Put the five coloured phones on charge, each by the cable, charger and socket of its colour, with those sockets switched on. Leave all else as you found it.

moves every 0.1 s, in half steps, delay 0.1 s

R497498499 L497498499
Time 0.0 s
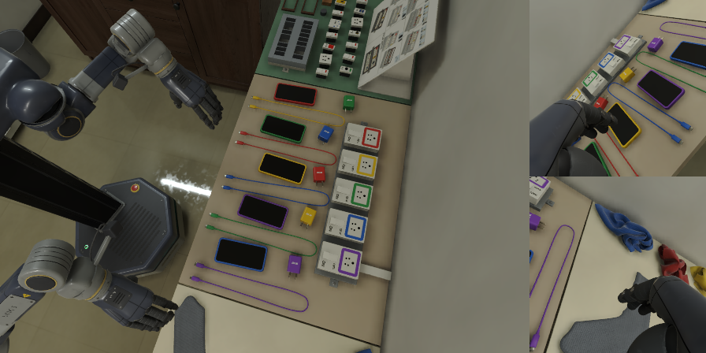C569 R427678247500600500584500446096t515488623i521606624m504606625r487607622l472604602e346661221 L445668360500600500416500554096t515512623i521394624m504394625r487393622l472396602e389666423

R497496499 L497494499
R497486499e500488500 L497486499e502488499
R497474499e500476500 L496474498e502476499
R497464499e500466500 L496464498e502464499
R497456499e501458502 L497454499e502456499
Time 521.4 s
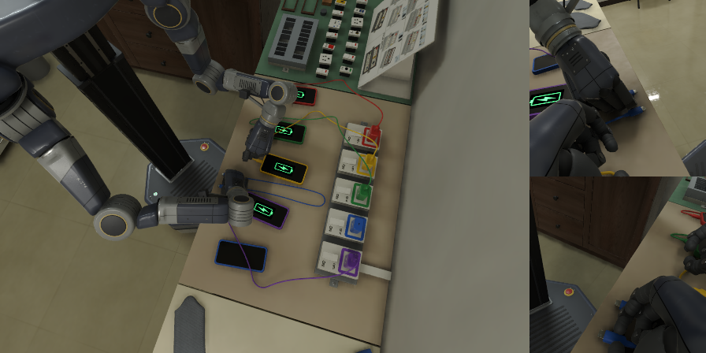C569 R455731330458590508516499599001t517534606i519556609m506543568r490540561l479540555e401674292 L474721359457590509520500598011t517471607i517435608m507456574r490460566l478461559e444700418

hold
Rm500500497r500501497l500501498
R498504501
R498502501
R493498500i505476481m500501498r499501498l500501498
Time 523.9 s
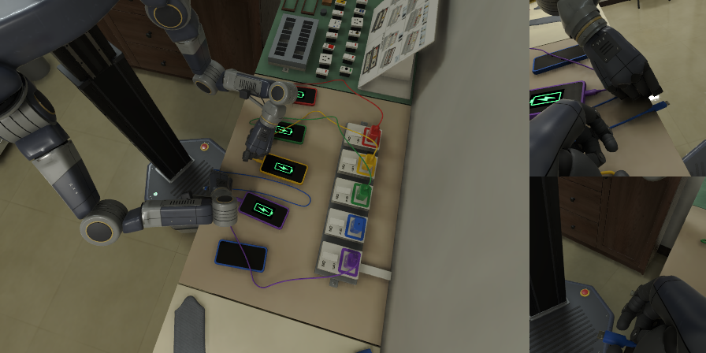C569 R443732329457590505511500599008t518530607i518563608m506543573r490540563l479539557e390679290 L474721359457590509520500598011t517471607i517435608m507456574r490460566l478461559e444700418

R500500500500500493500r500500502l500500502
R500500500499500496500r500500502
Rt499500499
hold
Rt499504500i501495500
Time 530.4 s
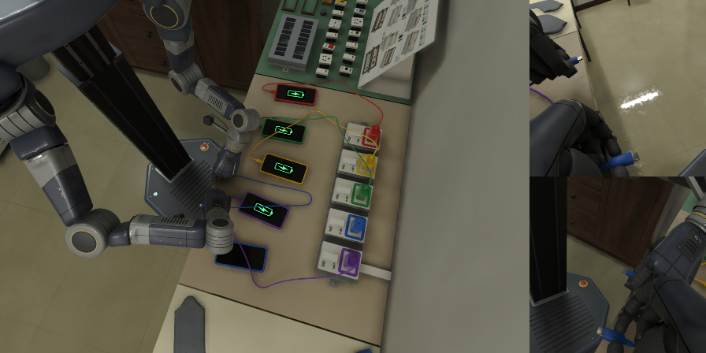C569 R445721310461592504511500599001t519535606i519557608m506545562r490543556l478542551e389672282 L448733345463592509525500597003t518468607i519443608m507456574r490460566l478461559e424700418

Lt502485492i503513492
Lt501490495i502510495m500500497r500500497
Lm500500497r500500497l501499498
Lm500500497l501499498
Lm500500497r500500497l500500498
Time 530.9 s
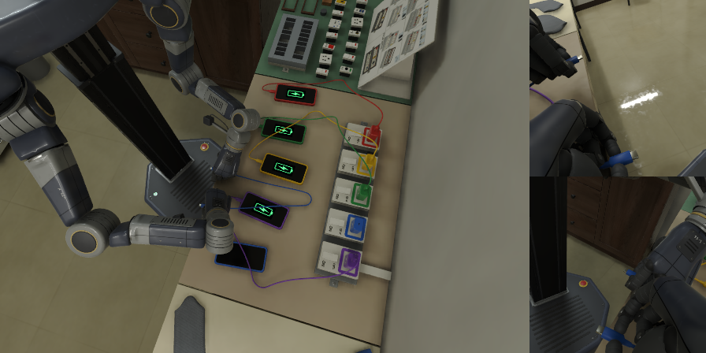C569 R445721310461592504511500599001t520535606i519557608m506545562r490543556l478542551e389672282 L448733345463592509525500597000t518465606i519444607m507456569r491460561l479460555e424700418

Lm500500497r500500497l500500498
hold
Lm500500497r499499498l500499498
L498496501
L498492501
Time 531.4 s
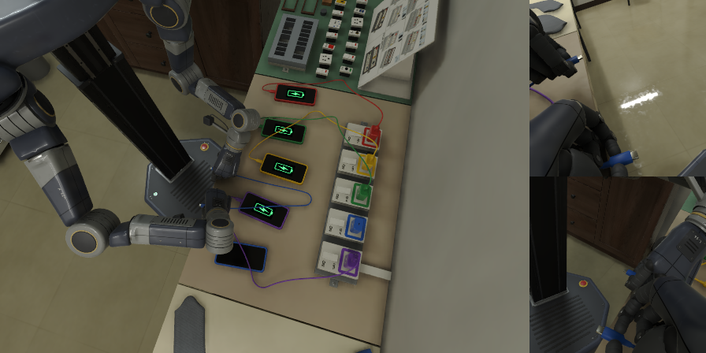C569 R445721310461592504511500599001t520535606i519557608m506545562r490543556l478542551e389672282 L448733345463592509525500597000t518465606i519444607m507456565r490459558l479460553e424700418

L498484501m500499498r500499498l500499499
L499474503
L501464502
L498458501r500498499
L498464501
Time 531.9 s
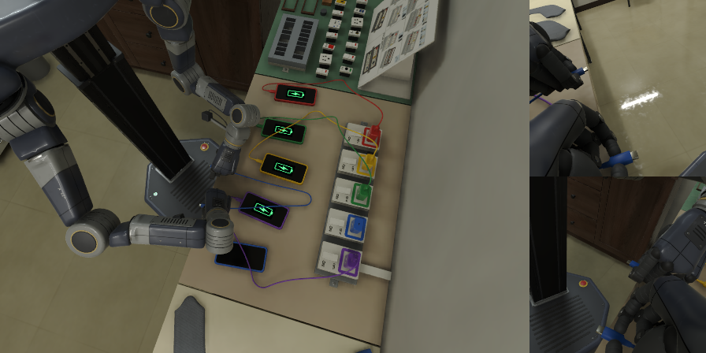C569 R445721310461592504511500599001t520535606i519557608m506545562r490543556l478542551e389672282 L448725345463592509525500597001t518465606i519444607m507455563r490458556l478459551e427700418

L498476501
L500488500
hold
Rt500511494
hold
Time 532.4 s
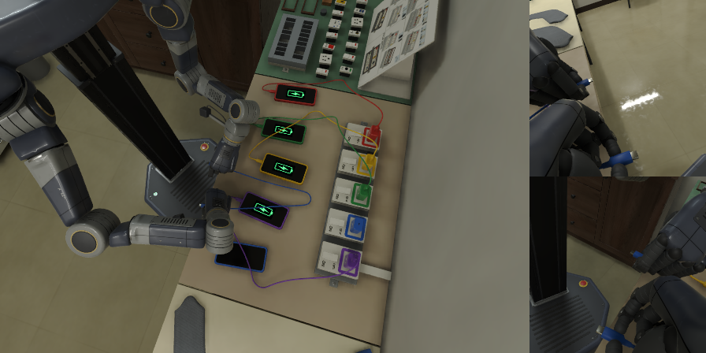C569 R445721310461592504511500599001t520535606i519557608m506545562r490543556l478542551e389672282 L448722345463592509525500597001t518465606i519444607m507455563r490457556l478458551e429700418

hold
hold
hold
hold
R499490498502502499500 L502490503499500498500
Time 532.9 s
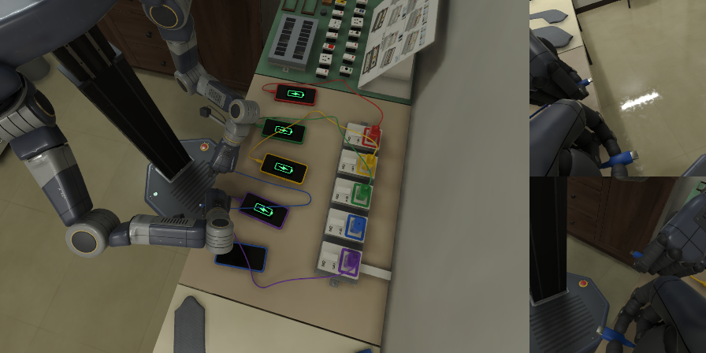C569 R445721310461592504511500599001t519535606i519557608m506545562r490543556l478542551e389672282 L448722345463592509525500597001t518465606i519444607m507455563r490457556l478458551e429700418

R498480497502508499500 L511478505497500492500
R496464491502514499500 L522458507497500485500
R494448485503520498500 L530440511495500479500
R494434477503526498500e470486477 L538426513492500474500
R493426476506528498500e464472466 L546418514491500470500t501489495i502511494
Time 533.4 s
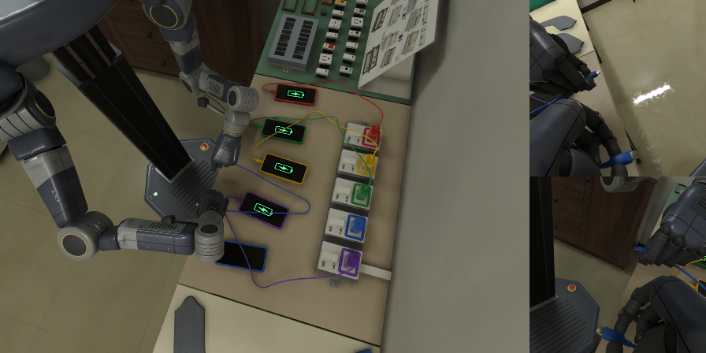C569 R444712307464593511523497597001t519535606i519557608m506545562r490543556l478542551e385672280 L454711346475597506525500597001t518465606i519444607m507455563r490457556l478458551e433701418

R491424477506530498500e463476472 L549414515490500468500l500500499
R493422476506530498500e465484481 L552416515490500468500t501488494i502512493e587488498
R491422472505530497500 L556422517490500468500t502485492i503514491e590482501
R490426468505530497500 L561428518490500468500t502483490i503516489
R489428464505530497500 L567432519490500468500i503516490
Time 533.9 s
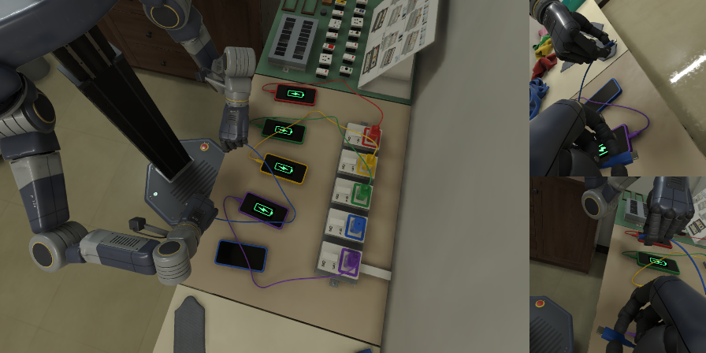C569 R442690300472593525550492586001t519535606i519557608m506545562r490543556l478542551e375666273 L471688350506600496525502597000t518465606i519444607m507455563r490457556l478459550e453698417

R488430462505530497500 L570436520492500467500t502488494i502512494m500499499l500499500
R488430462502530496500 L572438520492500467500t502490495i502509495e569466515
R487432460502530496500 L574440519491500470500e571458536
R489440464505530497500 L572448513491500470500i501510494e558460542
R493454466505528497500 L569458505491500470500t501488494i500511493e537472528
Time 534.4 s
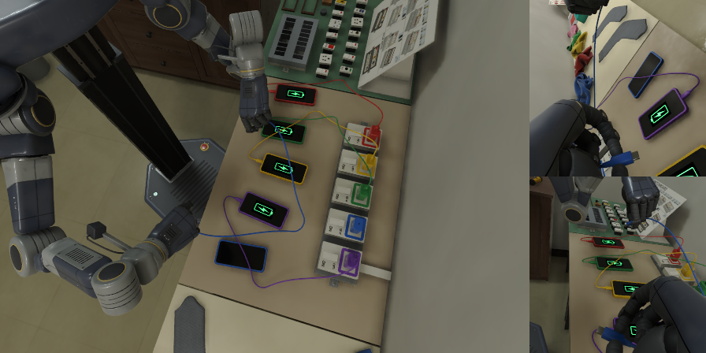C569 R440670288486592536574486565001t519535606i519557608m506545562r490543556l478542551e365662270 L494669354539591487526503597001t518465606i521444607m507454562r490456555l478458550e477687423

R498478472502524496500 L567478485491500472500t502486492i501513491m500501501
R504502478502522496500 L565498464491500477500t501488494i501511493
R510528486502520496500e481518511 L561518448492500479500t502489494
R513544491501520497500 L560532436492500479500t502486492i502513492e480518478
R514548493501518497500 L559538430494500480500t503484491i501515490
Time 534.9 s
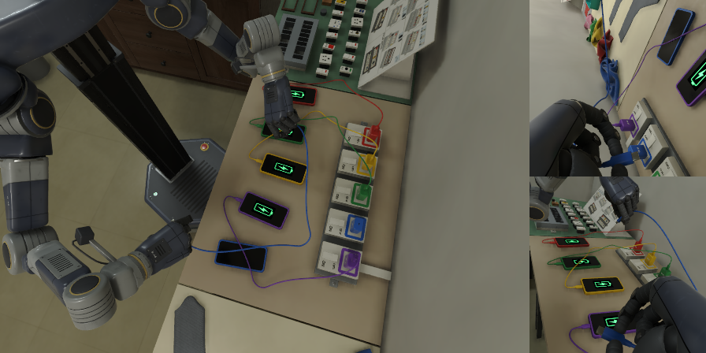C569 R442671283496592540585482549001t519535606i519557608m506545562r490543556l478542551e360664271 L512669345556580481527504596001t518465606i522444607m507455563r490456555l478458550e478687423

R514548493499518496500 L559538430494500480500t503481489i501517488
R514550493499518496500 L560538429492500479500t504479487i504518487
R514550495501518497500 L560538429492500479500t504477485i505520485
R514550495501518497500e498538533 L559538430494500480500t503477485
R514548493499518496500 L558538429494500480500i505520486
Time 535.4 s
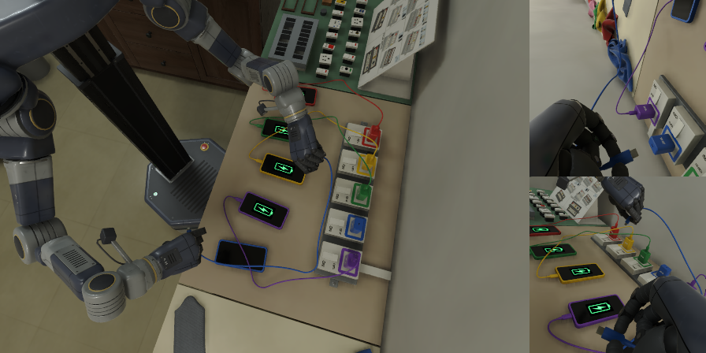C569 R447685281506591540592479533001t519535606i519557608m506545562r490543556l478542551e357673278 L530678325570567477527504596000t519465606i519445607m507455563r490456555l478458550e476688417

R514548493499518496500 L558540429492500481500
R514550493501518497500 L559540430491500480500
R514550493501518497500 L559540430492500479500
R515548494498518497500 L559540430494502480500
R514544495498516497500 L555542435493502483500
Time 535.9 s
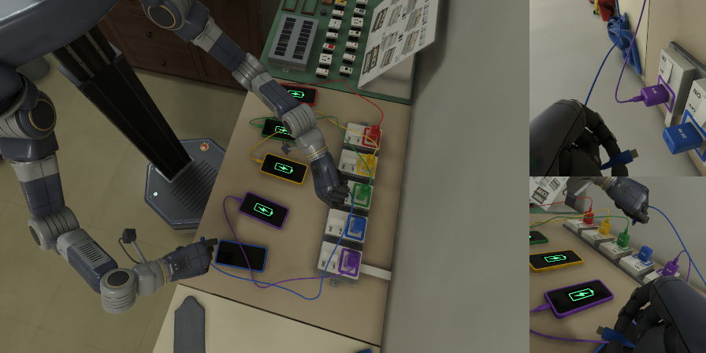C569 R451699278516591539596476517001t519535606i519557608m506545562r490543556l478542551e356682287 L547689305581552474528505596000t518465606i519445607m507455563r490456555l478458550e480685409

R511538495499514496500 L549542444491500484500
R508528497501512497500e496510515 L538540457494500487500
R504518499499508498500 L527536472497500492500
L516530484498500497500
R499500503 L510524493t503479486i504519487
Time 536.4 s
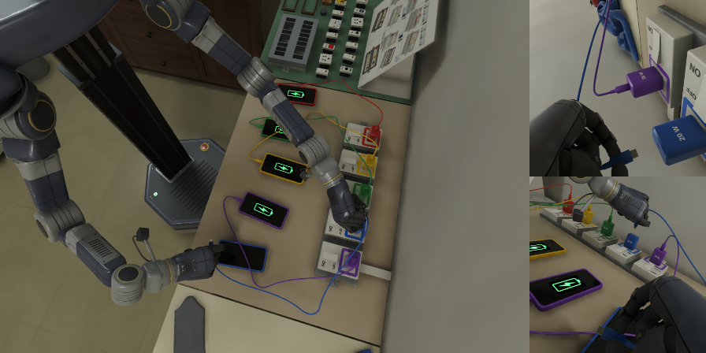C569 R454708276522590536596474507001t519535606i519557608m506545562r490543556l478542551e355687293 L560699293587541472528505596000t518465606i519445607m507455563r490456555l478458550e485679399

L504514499t502483490i503515490m500499499
L500508500t502488493i503512493m500499498r499499499l500500499
R498498501 L498504501t501490495i501509495
Li502509495m499500500l501500500
Lm500500501r500501500
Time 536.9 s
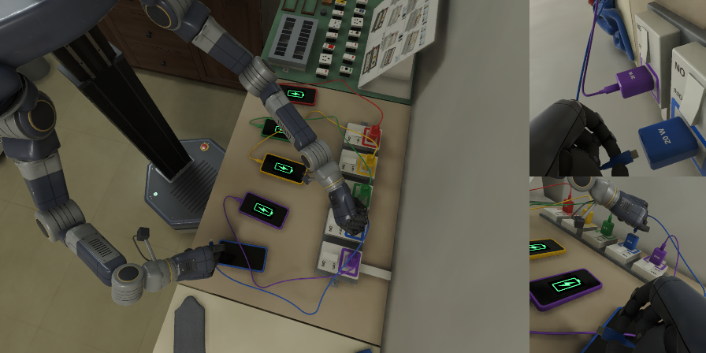C569 R454708276522591536596474507001t519535606i519557608m506545562r490543556l478542551e355687293 L561702292587541472529506596001t518465606i519444607m507454561r489456555l477458550e487677398

hold
hold
hold
L497500499498498497500
L497502499497496495500
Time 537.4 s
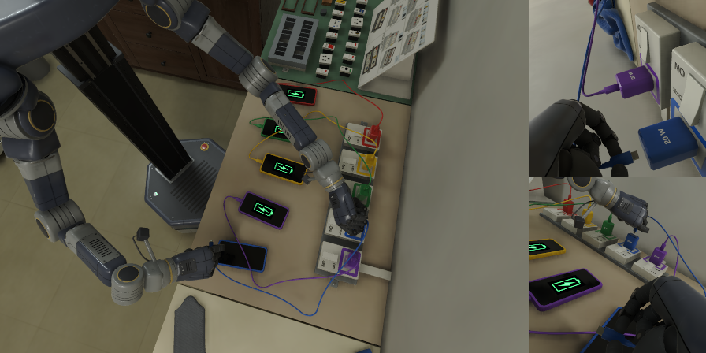C569 R454708276522591536596474507001t519535606i519557608m506545562r490543556l478542551e355687293 L561702292587540472528506596001t518465606i520444607m507454562r490457555l478458550e486678398

L496504501497496495500
L497502499
L497502499499498498500
Rt499511494
hold
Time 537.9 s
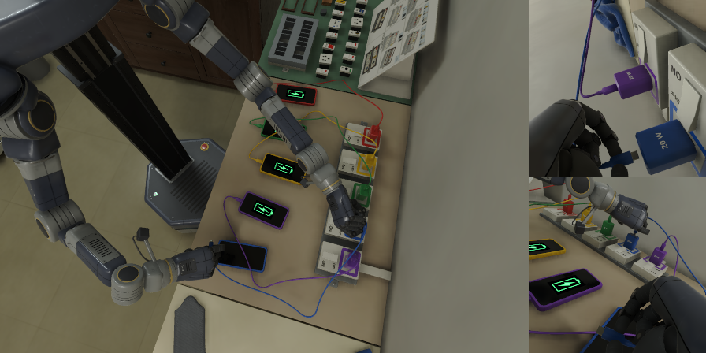C569 R454708276522591536596474507001t519535606i519557608m506545562r490543556l478542551e355687293 L561703291589537473526507596001t518465606i520444607m507454562r490457555l478458550e482681396

hold
hold
hold
L498500504499500498500
L498500504497500495500
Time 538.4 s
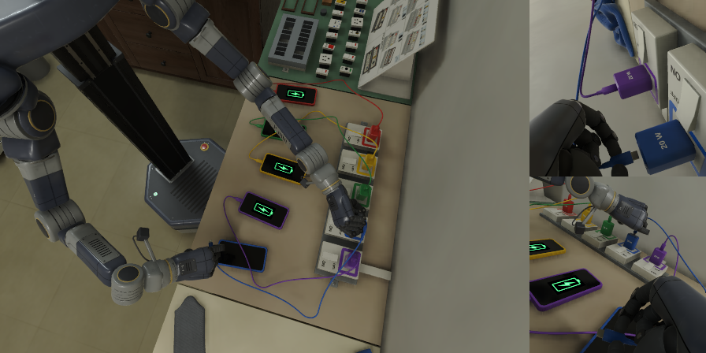C569 R454708276522591536596474507001t517535606i519557608m506545562r490543556l478542551e355687293 L561703291589537473526507596001t518465606i520444607m507454562r490457555l478458550e482681396

L497500502495500496500
L497502502495502496500
hold
L499502503t501488494i501511494r500500501
L499506503
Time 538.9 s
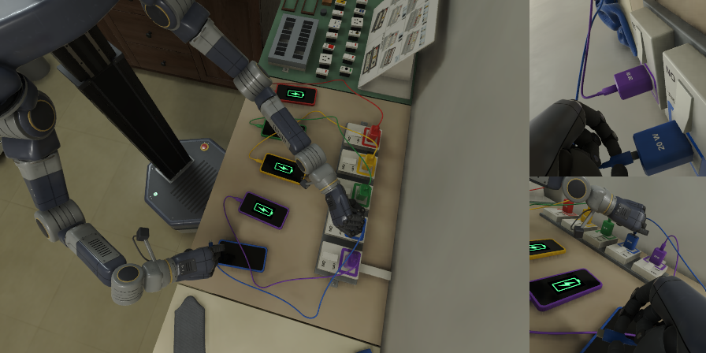C569 R454708276522591536596474507001t517535606i519557608m506545562r490543556l478542551e355687293 L561704292590533471527509596001t518465606i520444607m507454562r490457555l478458550e482681397

Rt502510495i502488493 L499508503
L501510504t502486492i500514492
L501512504t503484491i500516491
L501512504t504482489i501518489
Lt505480488i503520487
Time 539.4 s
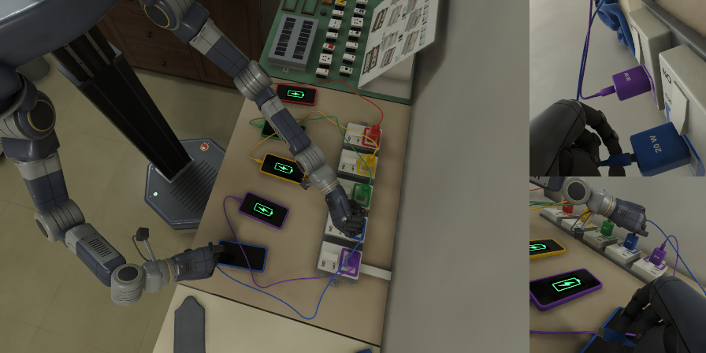C569 R454708276522591536596474507001t518535606i518556608m506545562r490543556l478542551e355687293 L561705291590533471527510596000t515464605i520444608m507454562r490457556l478458550e483680397

Lt505478486i504522484
Li505522483
Lt506478486
hold
hold
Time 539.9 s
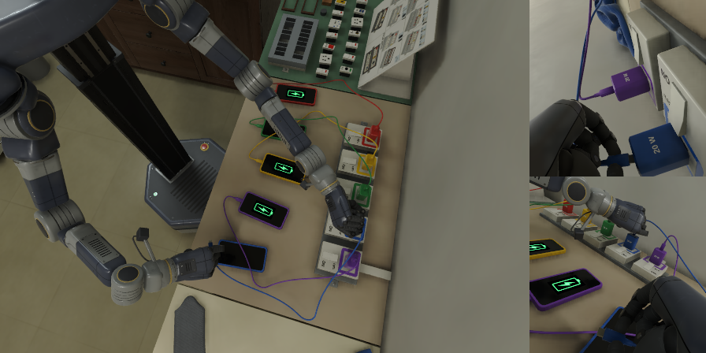C569 R454708276522591536596474507001t518535606i519556608m506545562r490543556l478542551e355687293 L561705291590533471527510596000t514463604i519444607m507454562r490457556l478458550e483680397

hold
hold
hold
hold
hold
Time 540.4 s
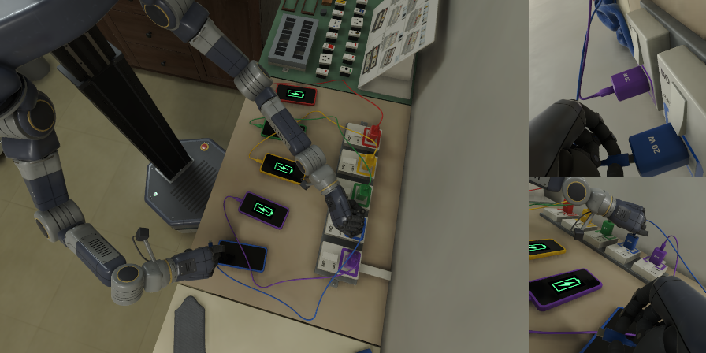C569 R454708276522591536596474507001t518535606i519556608m506545562r490543556l478542551e355687293 L561705291590533471527510596000t514463604i519444607m507454562r490457556l478458550e483680397

hold
hold
hold
hold
hold
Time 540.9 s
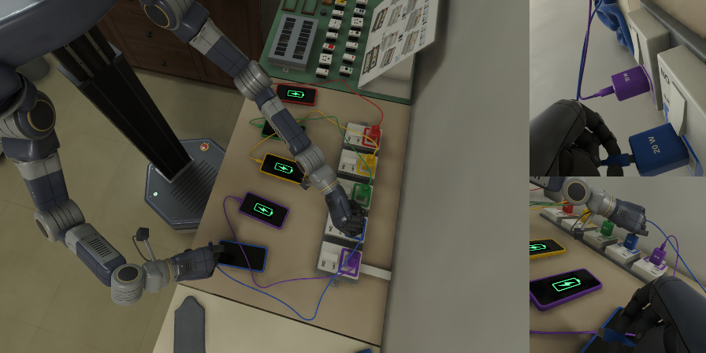C569 R454708276522591536596474507001t518535606i519556608m506545562r490543556l478542551e355687293 L561705291590533471527510596000t514463604i519444607m507454562r490457556l478458550e483680397

hold
hold
hold
hold
hold
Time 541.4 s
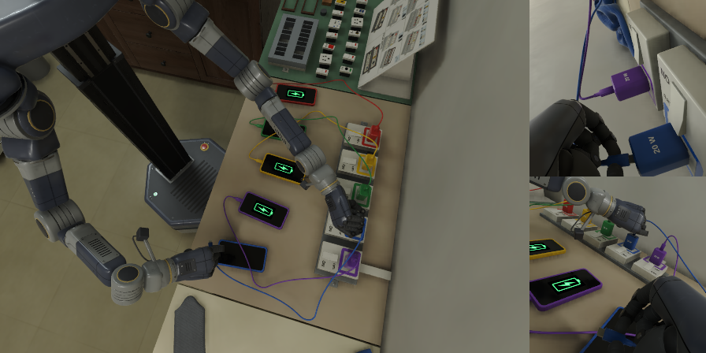C569 R454708276522591536596474507001t518535606i519556608m506545562r490543556l478542551e355687293 L561705291590533471527510596000t514463604i519444607m507454562r490457556l478458550e483680397

hold
hold
hold
hold
hold
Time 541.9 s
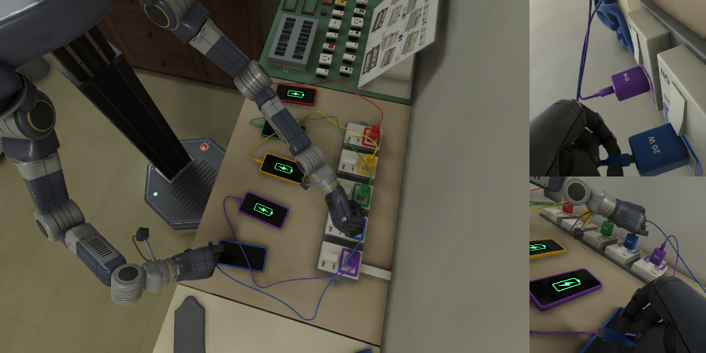C569 R454708276522591536596474507001t518535606i519556608m506545562r490543556l478542551e355687293 L561705291590533471527510596000t514463604i519444607m507454562r490457556l478458550e483680397

hold
L501504504
L501500504
L501496504
L499492506
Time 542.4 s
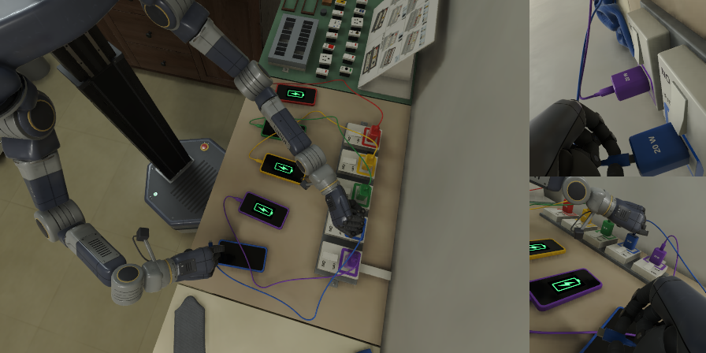C569 R454708276522591536596474507001t518535606i519556608m506545562r490543556l478542551e355687293 L561705291590534471527509596000t515463605i519444607m507454562r490457556l478458550e483680397

L498490504
L498490501t505481489i505520487r500500499
L497492499t504485492i503516490m500500499r500499498l500500499
Lt504489495i503512493
Lr500500499
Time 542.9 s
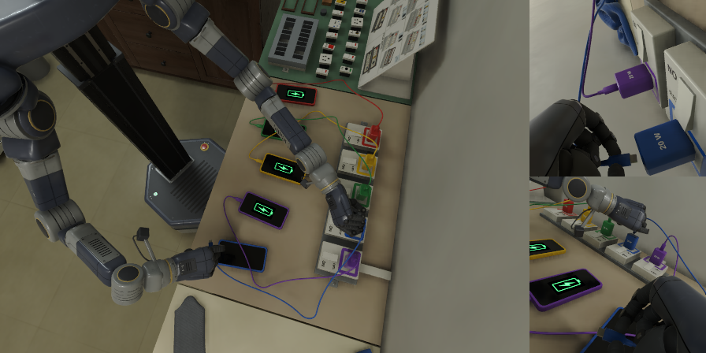C569 R454708276522591536596474507001t518535606i519556608m506545562r490543556l478542551e355687293 L561703292590534471527509596000t515464605i519444608m507454562r490456555l478458550e483681397

Li503512493r500500501l500500501
hold
Lm500501501r500500501
hold
hold
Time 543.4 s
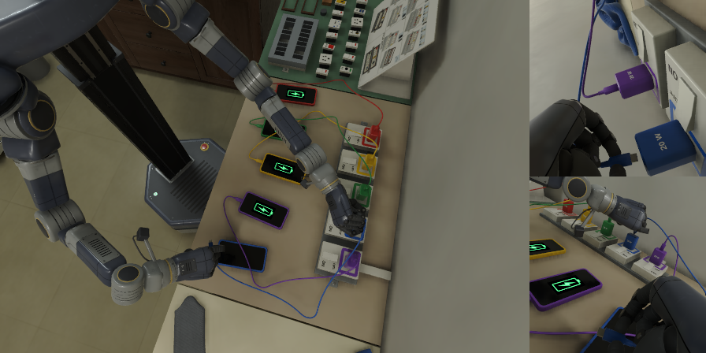C569 R454708276522591536596474507001t518535606i519556608m506545562r490543556l478542551e355687293 L561703292590533471527509596000t516465606i519444608m507455562r490456556l477458550e483681397

L498498504495500503500
L498498504490502507500
L499498503486502507500
L502500506488502508500
L499500506493502505500
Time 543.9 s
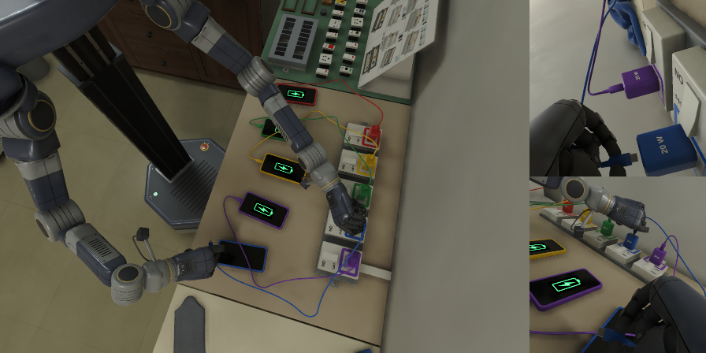C569 R454708276522591536596474507001t518535606i519556608m506545562r490543556l478542551e355687293 L561704292588535468528518594000t516465606i519444608m507455562r490456556l477458550e485679400

hold
hold
hold
hold
hold
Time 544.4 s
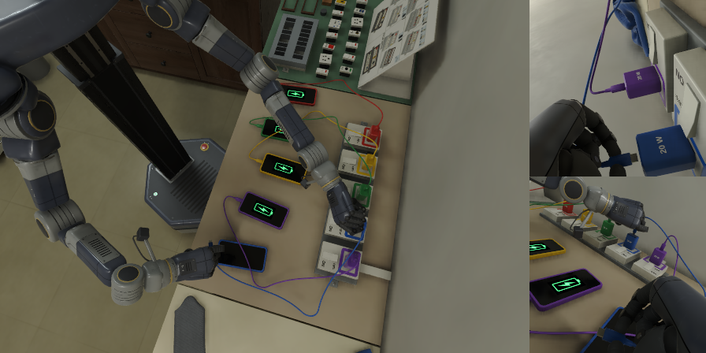C569 R454708276522591536596474507001t518535606i519556608m506545562r490543556l478542551e355687293 L561704292587536467528520594000t516465606i519444608m507455562r490456556l477458550e488677401

L498500501
hold
L497500499
L496502501
L497504502
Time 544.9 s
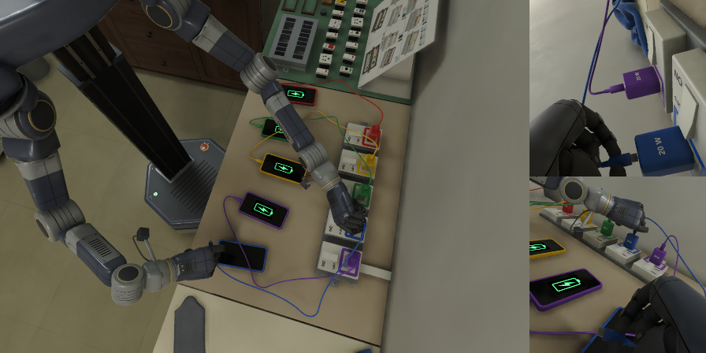C569 R454708276522591536596474507001t518535606i519556608m506545562r490543556l478542551e355687293 L561704292587536466528520594000t516465606i519444608m507455562r490456556l477458550e488677401

L499506503
L499508503
L499510503t503486493i503514492
L499510503t504484491i504516489
L499510503t504481490i504518488
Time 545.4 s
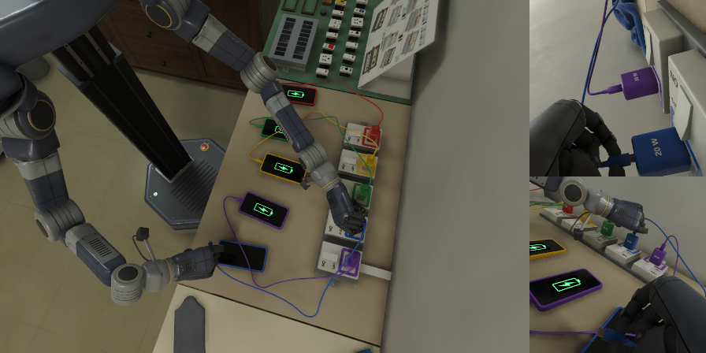C569 R454708277522591536596474507001t518535606i519556608m506545562r490543556l478542551e355687293 L561705292587535466528520594000t515464605i519444608m507455562r490456556l477458550e488677401

Lt505479488i505520486
Lt506478486i505522484
Lt506477486i505523483
hold
hold
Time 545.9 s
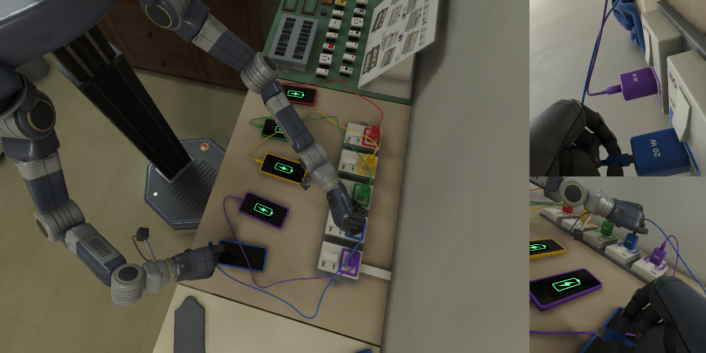C569 R454708276522591536596474507001t518535606i519556608m506545562r490543556l478542551e355687293 L561705292587536466528520594000t514463605i519444608m507455562r490456556l477458550e488677401

Rt503510496 L499508506498500501500
L500508507495500503500
L503508508492498506500
L503510508492498506500
L500512507493498505500
